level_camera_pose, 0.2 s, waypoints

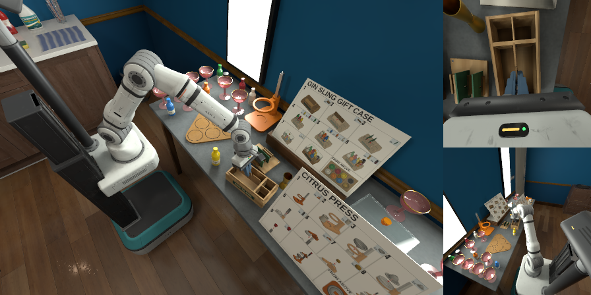R 114 777 470, 20 96 -18, -69 1 -73, 2. Base. Camera 857, 0 79 62, 100 0 0
R528694368520596482431501427002 B500500500

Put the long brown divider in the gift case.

R528697368520596481431500428000
